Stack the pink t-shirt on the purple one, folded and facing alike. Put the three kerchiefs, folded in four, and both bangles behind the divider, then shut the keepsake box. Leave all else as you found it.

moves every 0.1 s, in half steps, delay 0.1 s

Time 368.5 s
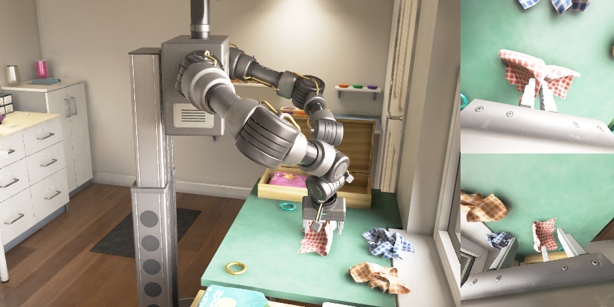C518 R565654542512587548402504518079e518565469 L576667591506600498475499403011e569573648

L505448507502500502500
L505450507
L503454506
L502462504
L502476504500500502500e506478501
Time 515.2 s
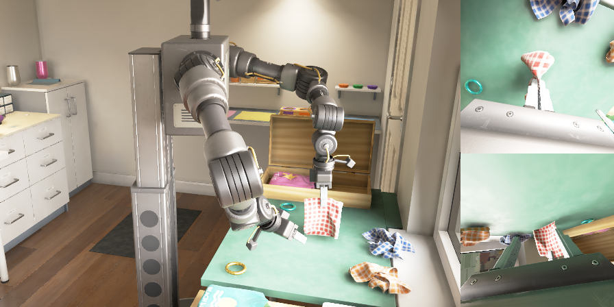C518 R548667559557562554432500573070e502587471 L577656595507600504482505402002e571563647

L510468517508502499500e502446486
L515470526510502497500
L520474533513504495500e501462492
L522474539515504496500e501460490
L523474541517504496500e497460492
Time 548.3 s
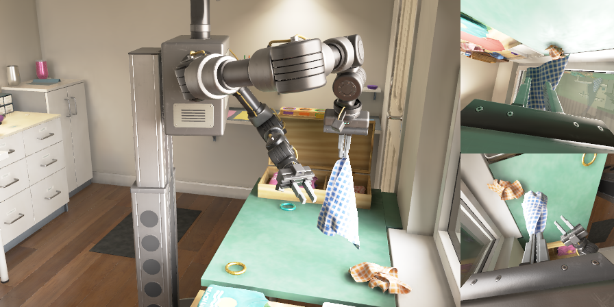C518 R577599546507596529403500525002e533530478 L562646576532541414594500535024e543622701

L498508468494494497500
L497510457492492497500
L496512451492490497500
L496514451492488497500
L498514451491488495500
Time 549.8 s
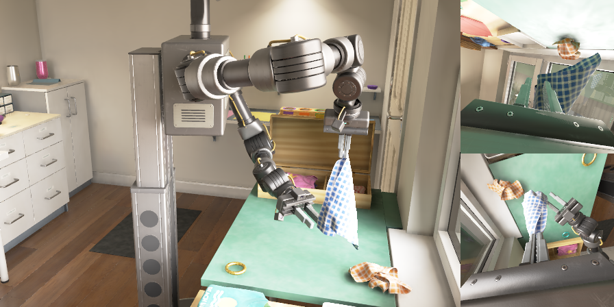C518 R577599546507596529403500525002e533530478 L563653549547527416587500549024e529632672

L505502489
L503502494
hold
hold
hold
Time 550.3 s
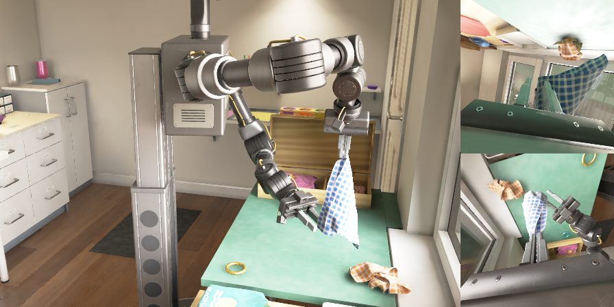C518 R577599546507596529403500525002e533530478 L565654547547528416587500549024e529631669

L500500500
L502500498
L502502496
hold
hold
hold
L500498500500500500495
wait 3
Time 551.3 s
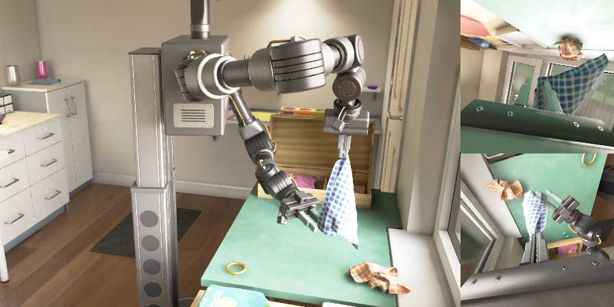C518 R577599546507596529403500525002e533530478 L565654546547528416587500549024e529631668

hold
hold
hold
L500500500500500500495
hold
L500500500500500500496
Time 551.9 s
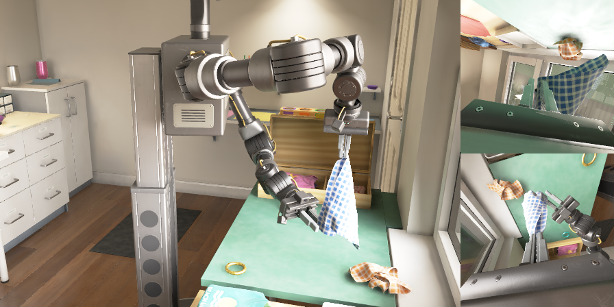C518 R577599546507596529403500525002e533530478 L565654546547528416587500549014e529631668

hold
L500500500500500500497
hold
L498500500500500500497
hold
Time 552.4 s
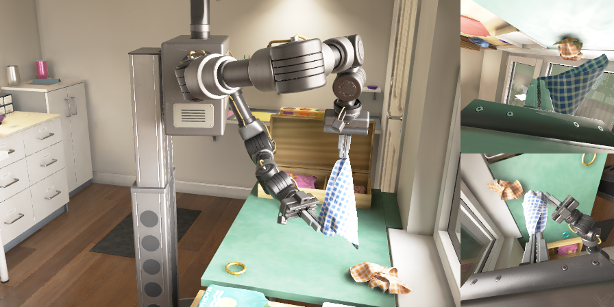C518 R577599546507596529403500525002e533530478 L565654546547528416587500549002e529631668

hold
hold
hold
L500500502500500500505
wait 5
L502498502
L502496504500502502500
R498502504498500500500 L503494510504504502500
R497502506 L506490519508506503500
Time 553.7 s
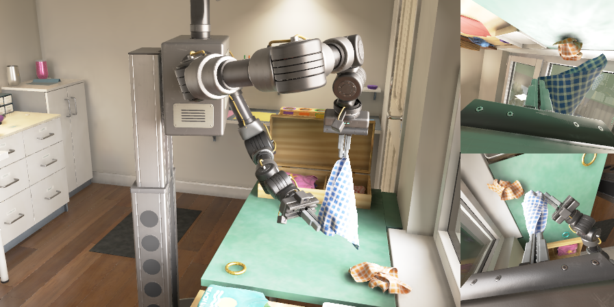C518 R577599546507596529403500525002e533530478 L565654547546528416588500548002e529631669

R497504508 L508484531511508505500
R497506510498500500500 L509478541513510506500e547478546
R495508511 L512474548515512506500e554470551
R495506511498500502500 L512474550517514508500e556464551
R495506511498500502500 L514472552519514508500e555460547
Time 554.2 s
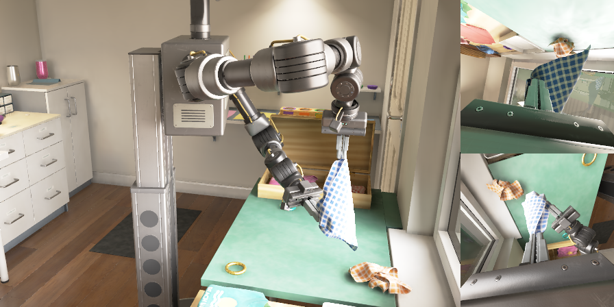C518 R576601547508596527403500525002e535531480 L567650555539538416591499542002e539627678

R495508511 L512472552519514508500e556454541
R495508511498500500500 L512472552519514508500
R494508513496500500500 L512472552521514509500
R494508513 L512472554521516507500
R494510515498500502500 L514470554522516505500
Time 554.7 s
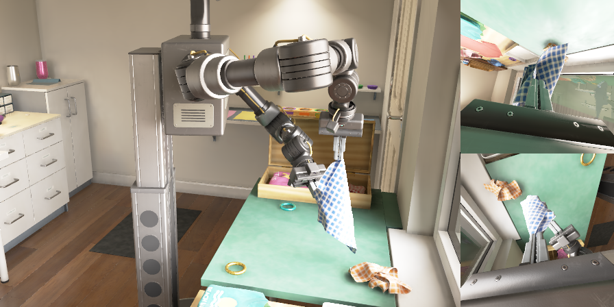C518 R574603551507597524403500525002e538531482 L570642569525555421595500530002e555612690

R494510515498500502500 L514470554524516505500
R494510515 L514470552524516505500
R494510515498500500500 L514470554524516505500
R494510515498500500500 L512470554524514505500
R494510517496500502500 L512468554524514505500e544418501
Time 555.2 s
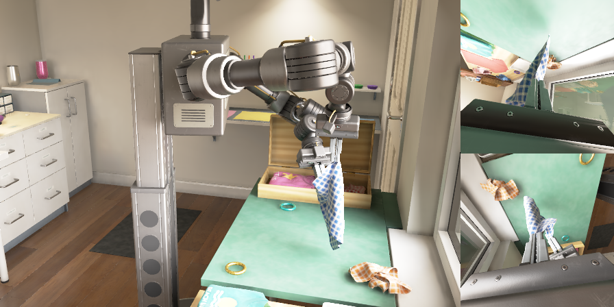C518 R573605554506597523403500526002e541531485 L574636582514569429598498518002e565599693

R494510517 L512468552524516505500
R494512517e514492518 L514470554524516505500
R494512517498500502500e514486518 L514470554526516505500
R494510519e518484522 L512470556526518503500e530410504
R493510521498500502500e519488524 L512470556526518503500e530392505
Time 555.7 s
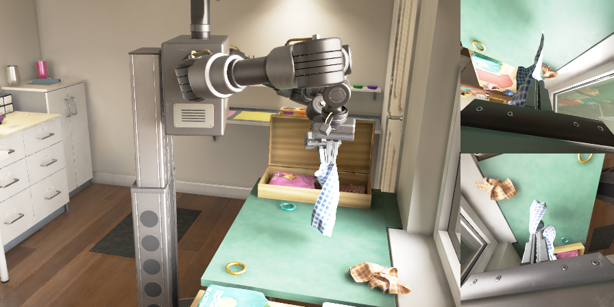C518 R571608559505598520403499526002e546529490 L577627597502584445600499503002e575575695

R493510523498500502500 L513472558526518501500e523386507
R493512525498500504500 L513474558526520501500e518386498
R495512526500500504500 L513472558526520501500e513390495
R495512526500500504500 L513472558526520501500e505392495
R495510524500500504500 L512472556526518501500e499404488
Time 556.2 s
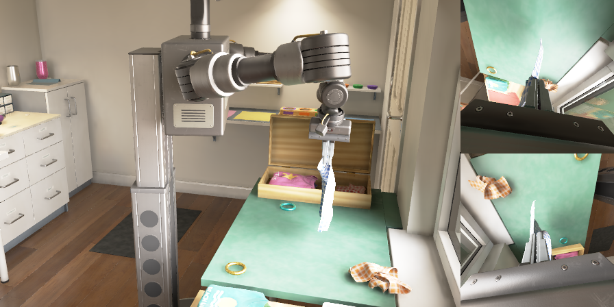C518 R570611564503598519403498526002e550529495 L580621610495593463599501488002e579553696

R493510523500500504500 L512476552524516501500e496418485
R496506518 L509480543520514500500e495436489
R496506514500500502500 L506486531514510500500e495456489
L504490519508506501500e497474494
R500502504 L503496508504504500500
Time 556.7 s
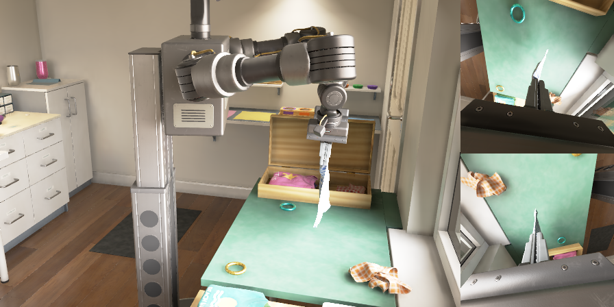C518 R569613569500598518404495526002e554530500 L583615622491598482597505476002e578534693

hold
hold
R498500500
hold
hold
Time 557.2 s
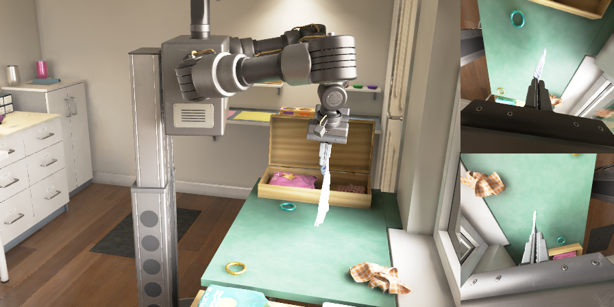C518 R569614570500598518404495526002e554530500 L583615623490598484596505474002e578532692

hold
hold
hold
hold
hold
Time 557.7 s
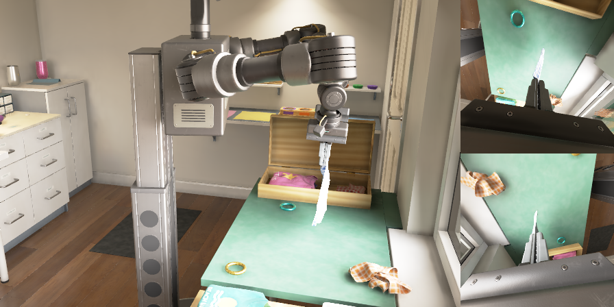C518 R569614570500598518404495526002e554530500 L583615623490598484596505474002e578532692

hold
hold
hold
hold
hold
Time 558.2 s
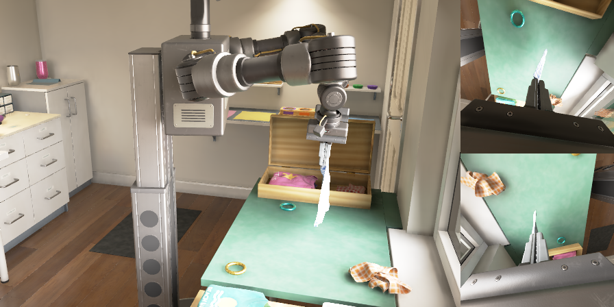C518 R569614570500598518404495526002e554530500 L583615623490598484596505474002e578532692

hold
hold
hold
hold
hold
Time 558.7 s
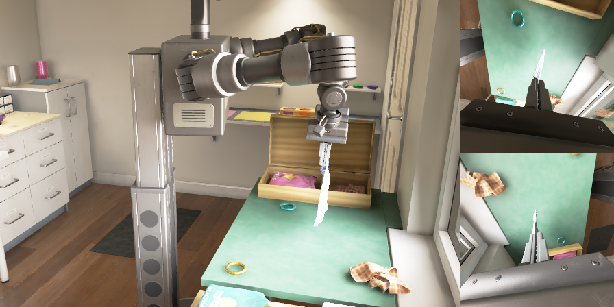C518 R569614570500598518404495526002e554530500 L583615623490598484596505474002e578532692

hold
hold
hold
R498500500 L498500502
R496504502498500500500 L496504504
R490510501498500502500 L489510505502500500500
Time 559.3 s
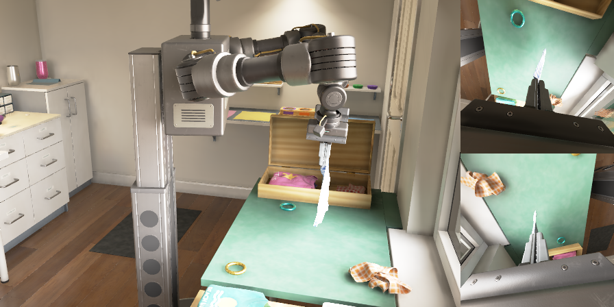C518 R569614570500598518404495526002e555530501 L583615623490598484596505474002e578532693

R482516502 L485516508
R477522503498500502500 L479522510502500500500
R473526503498500502500 L475526511504500500500
R471528503 L473528511
R471528503498500502500 L473528511504500502500
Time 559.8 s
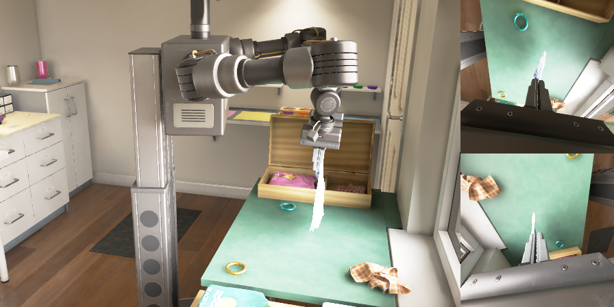C518 R564619571498599516404494526002e556533502 L578620625490599486596506474002e578535693

R473530503498498504500 L477528509
R480530502 L483530508504500502500
R488532501500500504500 L489532507
R494532499499500506500 L496532504502500504500
R502532496 L504532500
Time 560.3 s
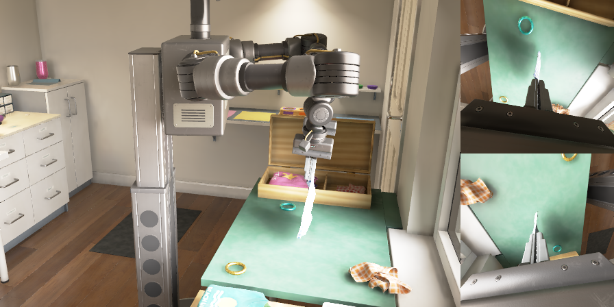C518 R559626571496599516404492526002e558539503 L574628627489599488596508475002e579540693

R513530493 L512530499502502504500
R523526493 L523526497
R527524491 L529524493
R531524490 L533522492
R534524488e500510498 L533522492
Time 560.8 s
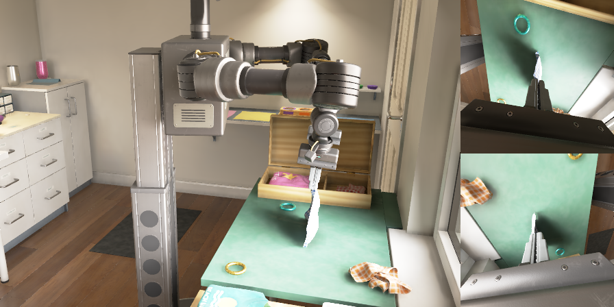C518 R563633570494599516404490525002e558544503 L578635626486598489596511474002e580546691

R534526488e502508502 L533526492500500498500
R531528490 L533528494
R531528490498500498500 L535528494498498496500
R533530490 L535530494
R533532490498500498500 L535532492498500496500
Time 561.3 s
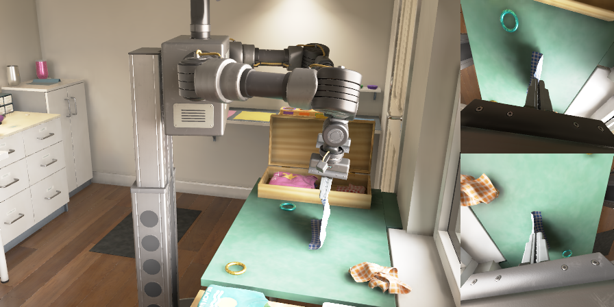C518 R571640568495599516404491525002e559548503 L586641623487598488596509474002e580550686

R531532490498500498500 L535532492
R534532488498500496500 L535532492500500496500
R534532488498500496500 L533530492500500496500
R532532488498500496500 L533532494498500496500
R531530490498500496500 L533532494499500494500e498514480
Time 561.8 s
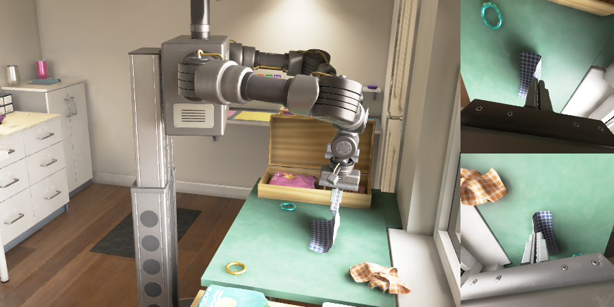C518 R580649565497599515404493525002e560554505 L595650621490599488596507474002e579556680

R531532490499500494500 L533532494499500494500
R531532490497500494500 L533532494499500494500
R532534488 L533532492499500494500
R531532490498500496500 L533532494499500494500
R529528489499500494500 L529528493
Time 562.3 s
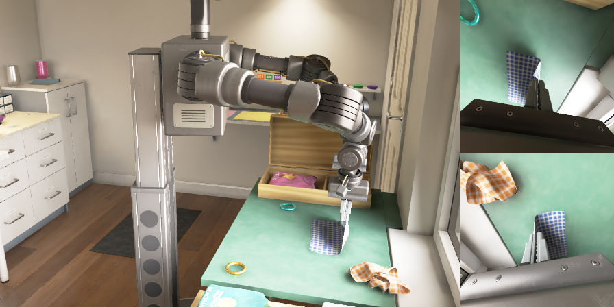C518 R587657564501599514403497526002e560558507 L602658619494599487596503474002e579560676

R523524491 L525522495498498496500
R517516494 L518514498
R508508497498500498500 L510508501
R504502498
L504500502
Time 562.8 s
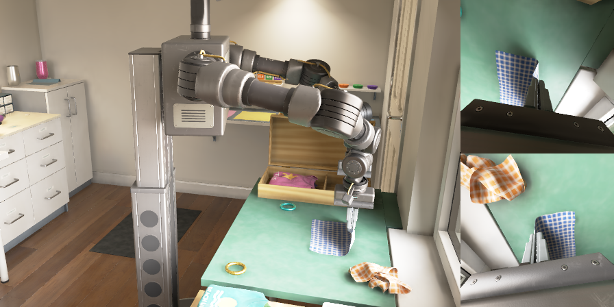C518 R591661563504599513403500525002e561562508 L606663618496599486597501475002e578564672

hold
hold
hold
R498500498 L500500502500500498500
R498502500498500498500 L497500506498500496500
R494506503497498492500 L493502509499498492500
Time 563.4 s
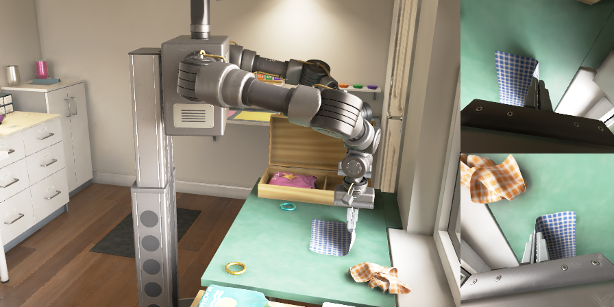C518 R592661563504599513403500525002e561562508 L606663618496599486597500475002e578564672

R487510509496496485500e498502498 L486506514498498486500
R480514512494496481500 L480510518496496481500
R476514513492498481500 L474510519494496479500
R472516513494498481500 L472514517496496479500
R471518509494498481500 L470518513496498481500
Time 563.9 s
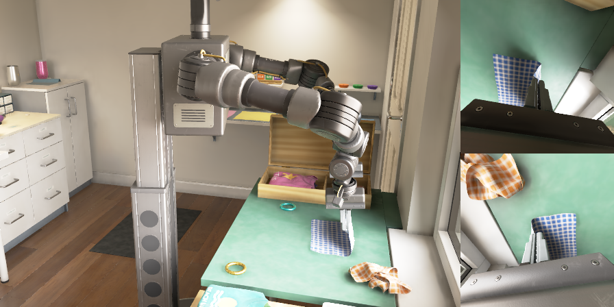C518 R588664565515598510404513523002e560564508 L602665621509598484596488477002e578565682

R469522504494500483500 L469520508496498483500
R469522504494500483500 L469520508498500484500
R469522504494500485500 L471522511498500482500
R471522505492500485500 L473522511500500484500e495518507
R473524505491502487500 L475522509500498484500e496518502
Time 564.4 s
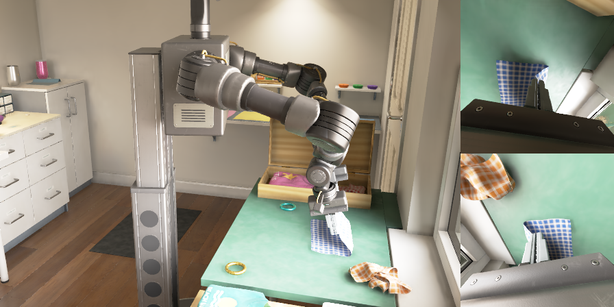C518 R580669567530595506406528521002e559570509 L594670623524595481594472478002e577570689

R473526505493502487500 L475524507500498486500
R475526503493502487500 L475524507500498486500
R475524503493502487500 L477522507502498486500
R477522503493502489500 L479524508502498486500
R479522504493502491500e505526529 L481524506501498488500
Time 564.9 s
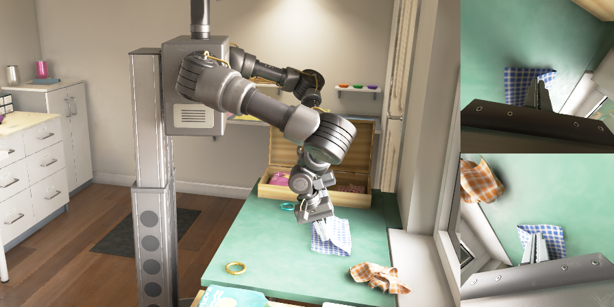C518 R573676569541591500411540521002e559580515 L587676625537591482589460480002e575578689

R482524502493500491500 L481522506501500490500
R484522502495502491500 L483520506501500492500
R484522502495502493500 L483520506501498492500
R484520502495502493500 L483520504501498492500
R484518502 L487518505501498492500
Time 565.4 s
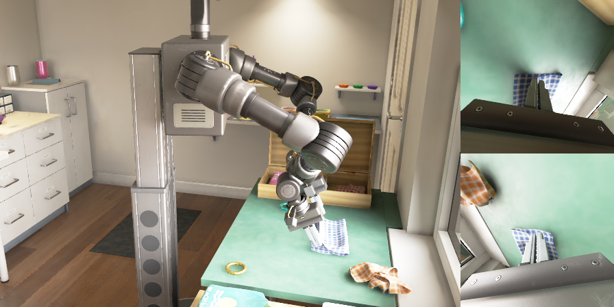C518 R569681570547588496414547520002e559586520 L583681626543588483586454480002e573583688

R488514503496500496500 L490516503
R494510501 L494510503500500496500
R496506500 L498504502
R500502498500502500500
hold
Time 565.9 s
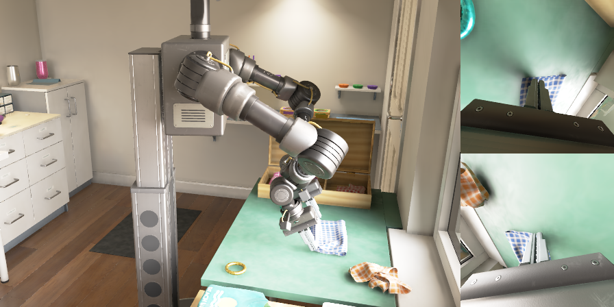C518 R567684570550586494415550519002e558590523 L581684626547586483584450480002e572586687

hold
hold
R498500500500500500516 L500500502500500500516
hold
hold
hold
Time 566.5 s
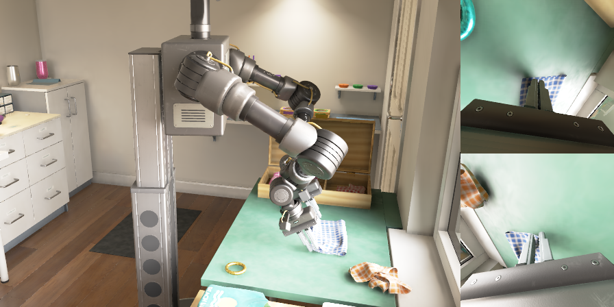C518 R566684570550586494416550519018e558591523 L581685626547587483584450480016e572586688

hold
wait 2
L498498500
R498496500 L498496500
R496492500 L496494502
R494488501 L494488501
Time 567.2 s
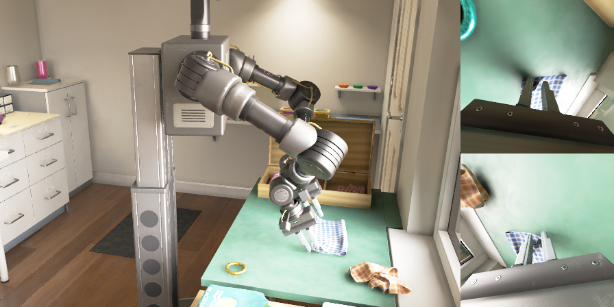C518 R566684570550587494416550519018e558591523 L580684626547586483584450480018e572586688

R488480503 L490480503
R484476502e506504521 L487474505e504486500
R486474502e510498531 L485474506
R490478503e514494532 L487478505
R494488501e513490528 L492488503
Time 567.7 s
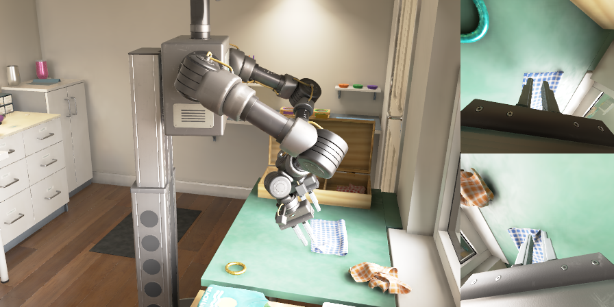C518 R563679571550586494416550519018e558591526 L577679627547586483584450480018e573584688

R498494500 L498494500
L500498500
hold
hold
hold
R500500502500500500540e504494502 L500500500500500500540
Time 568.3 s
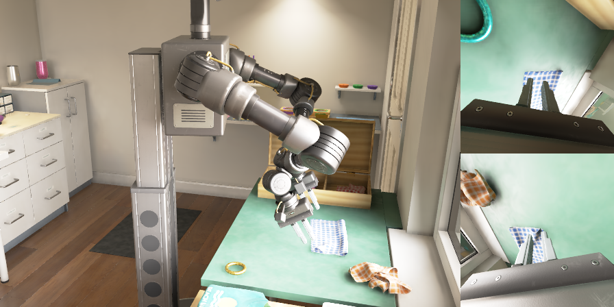C518 R563677571550587494416550519018e560590529 L577677628547587483584450480018e573584688

R498500500504502500540e505486495 L500498498500502500540
R496498500512504503540 L498496496502506502540
R494496497519506508540 L498494496506508503540
R492494497525508509528 L499490492507512505536
R492490497531508510500 L499488490507514505500
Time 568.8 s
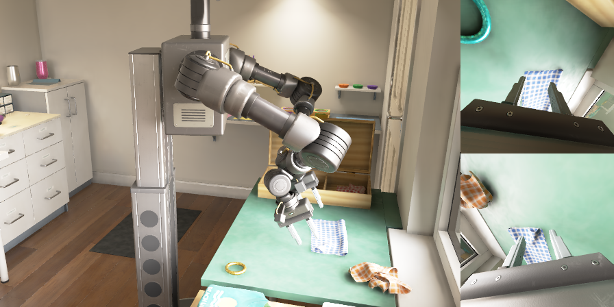C518 R562677570547588500415545526063e558585517 L577677627545588483584452476061e574582687

R492488499535510512500 L499486492507516505500
R496484502535510510500 L497488494507516505500
R494486503535510510500 L499488492507516505500
R494486499535510510500 L501488492507516507500
R494486499535510510500 L499486490507516507500
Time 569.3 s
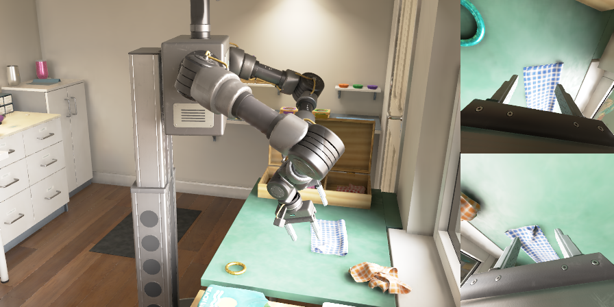C518 R560675570539590521415527545070e544582494 L576674625539591483582458461075e575577685

R496486500535510510500e448490442 L499486492507516505500
R494488499533508510500e453492452 L499488492509516505500
R494488497531508510500e453496458 L501490490509518505500
R493490495526510505500e456500465 L502492484507522505500
R495492491520510500500 L502494480509526505500
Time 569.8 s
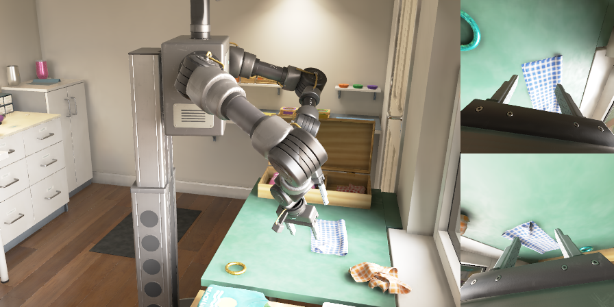C518 R559671570534584542417505556070e532580483 L577671622532593485577465446075e577572681

R493494491514508498500 L505498478509530505500
R495494489511508495500 L507498475510532503500
R493496489509510495500 L507500473510534503500e502482470
R493496489507510493500 L505500470510534503500e500482464
R493496489507510493500 L507500473509534505500
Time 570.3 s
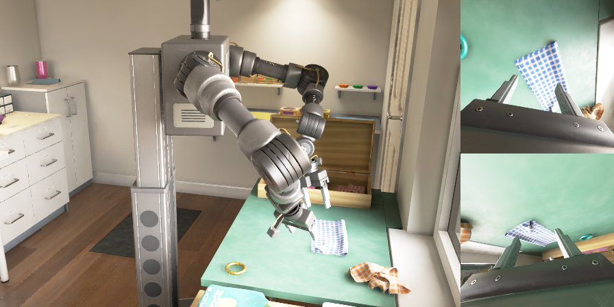C518 R558670567539578548422501562070e526582479 L578670617525596485562472427075e577569676

R493496487507510495500 L507500473509534505500
R493496487507508495500 L507498473510534503500
R493496489505508493500 L507500473510534503500
R493496489505510493500 L507500473510534503500
R493496487507510493500 L507498473509534505500
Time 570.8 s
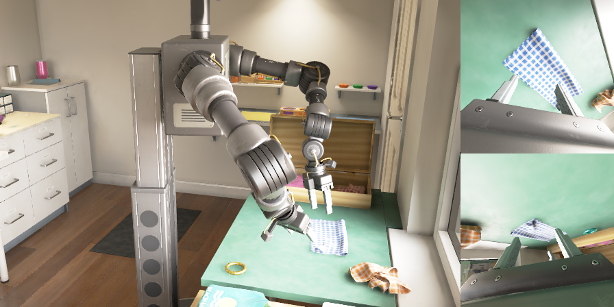C518 R556669564547573549427501569070e518584475 L580670610517598487538481409075e577565667

R493496487507510493500 L507498475509534505500
R493496487507508495500 L507500475512534503500e490506467
R493496489507508495500 L507500475512534503500e488516466
R495496487507510493500 L505500472510534503500e488518468
R493498489507510493500 L507500473510534503500e486514466
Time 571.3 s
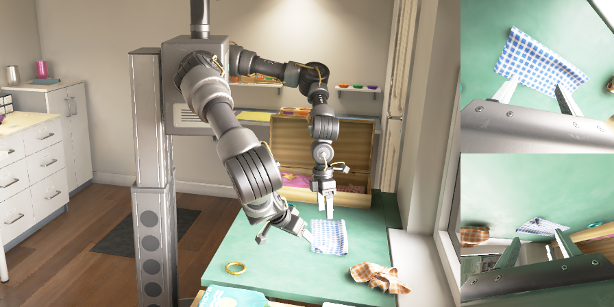C518 R554668561555568549433501574070e511586473 L581670603510599492509491401075e575565658

R493496489507510495500 L507500475510534503500e484516464
R493496489505508495500 L507498479508530503500e486516466
R495496489505506495500 L506500483508524503500e485514472
R497498494502504496500 L503502490506516503500e490510483
L503500492
